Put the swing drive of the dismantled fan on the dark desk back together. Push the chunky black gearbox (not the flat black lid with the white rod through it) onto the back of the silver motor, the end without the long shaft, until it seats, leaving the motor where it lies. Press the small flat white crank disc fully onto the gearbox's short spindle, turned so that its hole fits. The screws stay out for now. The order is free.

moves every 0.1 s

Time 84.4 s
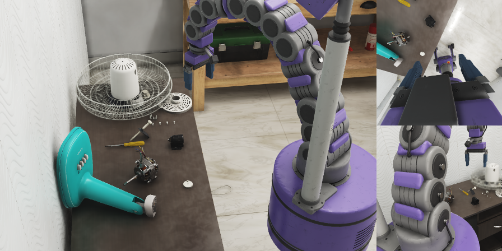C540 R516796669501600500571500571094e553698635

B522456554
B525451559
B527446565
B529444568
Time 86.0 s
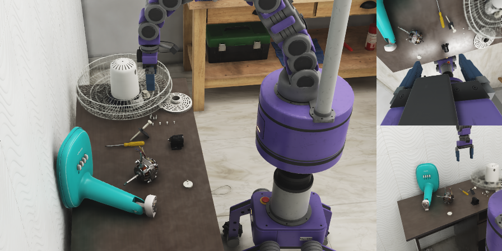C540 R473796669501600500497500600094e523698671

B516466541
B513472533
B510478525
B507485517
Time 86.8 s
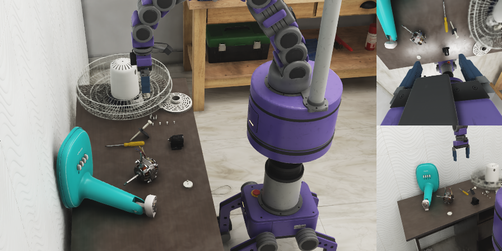C540 R468796666500600500486500599094e517698673

hold
hold
hold
hold
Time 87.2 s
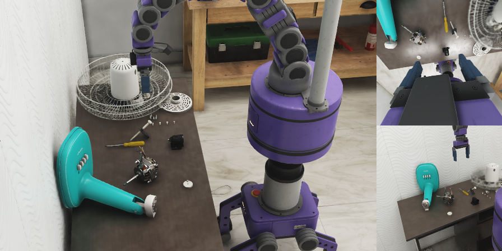C540 R468796666500600500486500599094e517698674

R509509506500500500481
R517520510500500499500
R524527513501500493500
R526531515502500487500
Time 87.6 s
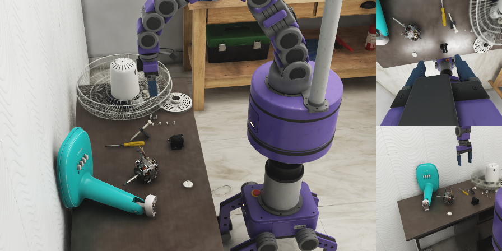C540 R476806670507600502486499599075e516701676

R525536515502500484500
R525538513502500483500
R522537511502500483500
R520538510502500483500
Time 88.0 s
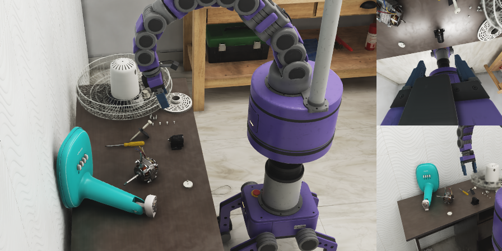C540 R485821675530595505486500599075e505715677

R517539509502500483500
R516541508502500483500
R513541507502499483500
R510541505502499484500
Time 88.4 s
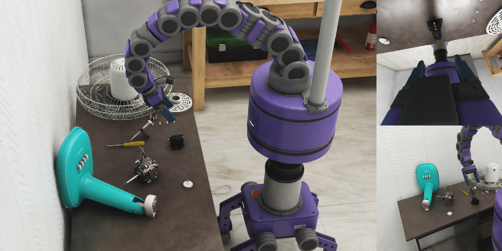C540 R491839678554584508485500599075e491737677

R509539504502500485500
R508535503502500486500
R504529502501500491500
R503522501
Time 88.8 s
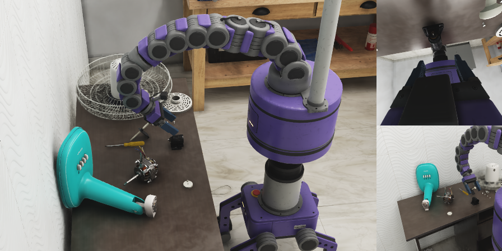C540 R494856679570571510485500599075e483760676

R502511500500500500500
hold
hold
hold
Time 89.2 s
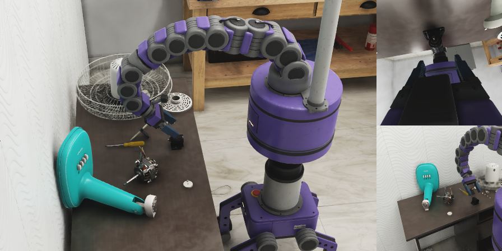C540 R494858679570571510485500599075e482763676

hold
R500499501
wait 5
R502497501
hold
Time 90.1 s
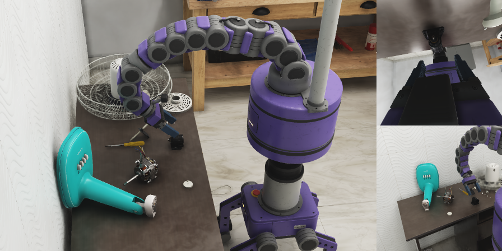C540 R495858680570571510485500599075e482763676

hold
hold
R505508500500500500485
R509517500
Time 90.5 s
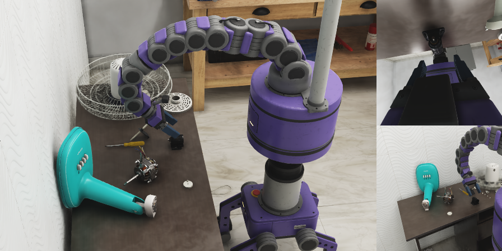C540 R496861680570571510485500599066e482764676

R508522500
R506523500
R504520501
R503515501
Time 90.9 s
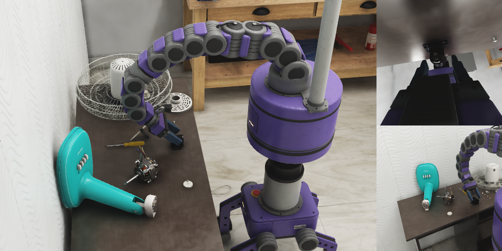C540 R498870680570571510485500599060e482772676

R502508501
R501502500
R501499500500500500460
R501498500500500500460
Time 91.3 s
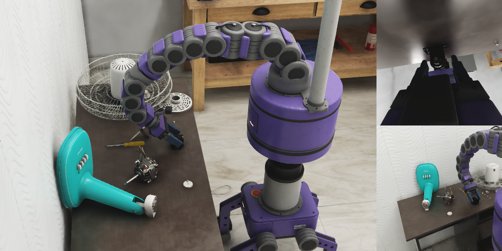C540 R498872680570571510485500599059e482775676

R500499500500500500460
R501499501500500500460
R501499501500500500460
R501498501500500500467
